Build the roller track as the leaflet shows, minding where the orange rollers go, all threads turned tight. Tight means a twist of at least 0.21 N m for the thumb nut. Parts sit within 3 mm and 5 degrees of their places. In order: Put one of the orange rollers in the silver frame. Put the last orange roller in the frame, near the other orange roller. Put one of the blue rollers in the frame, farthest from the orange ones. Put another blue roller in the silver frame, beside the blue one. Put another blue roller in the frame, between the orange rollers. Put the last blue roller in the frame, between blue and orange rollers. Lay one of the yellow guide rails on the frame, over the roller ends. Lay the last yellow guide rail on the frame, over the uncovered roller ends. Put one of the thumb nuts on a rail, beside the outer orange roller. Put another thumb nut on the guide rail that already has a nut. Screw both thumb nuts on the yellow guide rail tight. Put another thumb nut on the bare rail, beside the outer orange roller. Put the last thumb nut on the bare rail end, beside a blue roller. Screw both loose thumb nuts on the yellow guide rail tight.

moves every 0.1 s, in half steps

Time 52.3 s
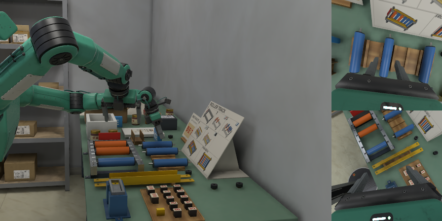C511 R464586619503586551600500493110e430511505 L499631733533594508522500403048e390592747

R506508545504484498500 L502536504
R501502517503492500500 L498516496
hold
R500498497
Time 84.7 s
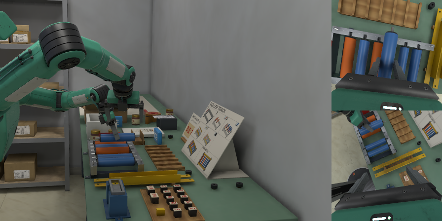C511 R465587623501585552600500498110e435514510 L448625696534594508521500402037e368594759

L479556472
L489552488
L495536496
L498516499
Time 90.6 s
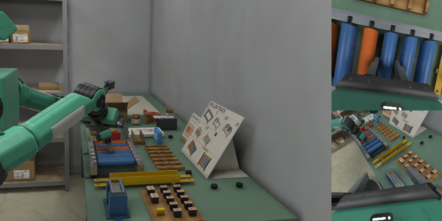C511 R457586575516564575597505475110e402577457 L445643693533594508522500402044e365600758

R478498544498488496500e540506521
R477498539498488496500e536504520
R481496531498488496500e531500519
R484498525497490497500e528498516
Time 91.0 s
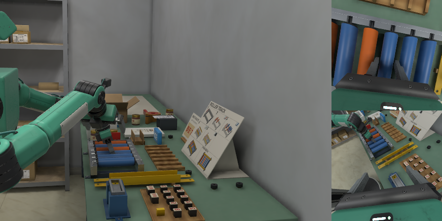C511 R452586584511565575599501484110e409578461 L445643693533594508522500402044e365600758

R487498521498494499500
R489496516500496497500
R491498511500496497500
hold
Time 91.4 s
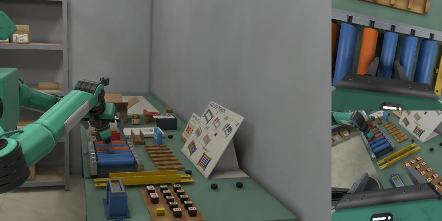C511 R451585587510566575599500488110e412578463 L445643693533594508522500402044e365600758

hold
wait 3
R496498502
hold
hold
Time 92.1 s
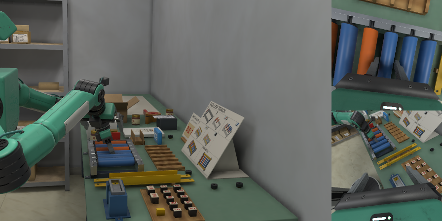C511 R451585587509566575599500488110e413578464 L445643693533594508522500402044e365600758

R499498502
hold
hold
L498486499
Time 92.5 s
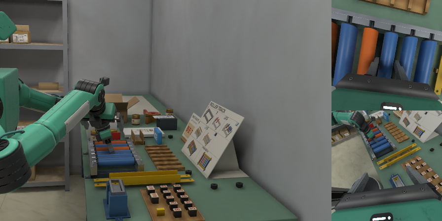C511 R451585587509566575599500488110e413578464 L445643693533594508522500402044e365600758

L498470499
L500442497
L504420493500500500480
L519414472
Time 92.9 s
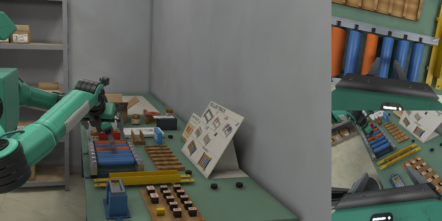C511 R451585587509566575599500488110e413578464 L446630692533594508522500403028e368597758

L537426447
L554454425
L564480413e604504434
L568496408
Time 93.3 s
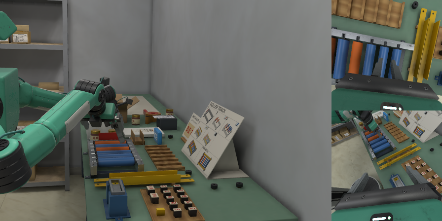C511 R451585587509566575599500488110e413578464 L458622676533594508522500403024e387597747

L567498410500500500500
L565498408
L565498408
L566500411
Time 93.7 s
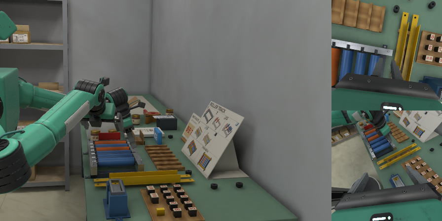C511 R451585587509566575599500488110e413578464 L472622657533594508522501403024e405597730

L564506416
L550526432498500499500
L533550455
L513554482
